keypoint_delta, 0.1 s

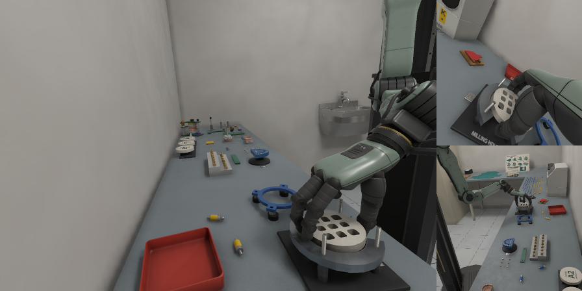R 188 254 320, -21 98 -2, -97 -21 -9, 91, tips 19 3 149, 31 113 150, 9 113 150, -13 52 68. Camera 317, -2 25 97, 100 8 0

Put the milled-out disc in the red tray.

R500492500486498499514504501t501517501i499490501m500491500r500500500
